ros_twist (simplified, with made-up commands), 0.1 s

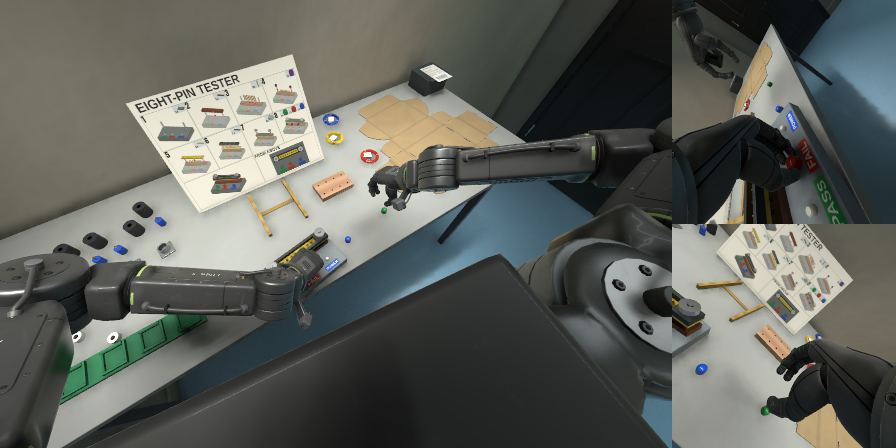R 411 -286 934, 1 -2 -100, 97 22 0, 29, tips 13 20 104, 20 61 105, 6 61 105, -8 34 55, -18 33 50. L 336 -49 846, 27 12 -95, -42 91 0, 13, tips 13 -25 105, 21 -51 106, 5 -49 106, -8 -34 53, -18 -33 48. Base. Camera 115 -30 1434, 47 -21 -86, -40 -92 0

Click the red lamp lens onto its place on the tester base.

right_twist: {linear: {x: -0.025, y: 0.133, z: -0.043}, angular: {x: -0.28, y: -0.11, z: 0.49}}
right_gripper: {position: 0.016}
right_thumb: {thumb_x: 0.015, thumb_y: 0.150, thumb_z: -0.043}
right_index: {index_x: -0.011, index_y: -0.079, index_z: -0.011}
right_middle: {middle_x: -0.002, middle_y: -0.075, middle_z: -0.023}
right_ring: {ring_x: 0.000, ring_y: 0.000, ring_z: 0.000}
right_little: {little_x: -0.010, little_y: 0.000, little_z: -0.021}
left_twist: {linear: {x: 0.000, y: 0.000, z: 0.000}, angular: {x: 0.00, y: 0.00, z: 0.00}}
left_gripper: {position: 0.016}
left_thumb: {thumb_x: 0.000, thumb_y: 0.014, thumb_z: -0.001}
left_index: {index_x: -0.001, index_y: -0.014, index_z: 0.000}
left_middle: {middle_x: -0.001, middle_y: -0.012, middle_z: -0.001}
left_ring: {ring_x: 0.000, ring_y: 0.000, ring_z: 0.000}
left_little: {little_x: 0.000, little_y: 0.000, little_z: 0.000}
cmd_vel: {linear: {x: 0.000, y: 0.000}, angular: {z: 0.00}}
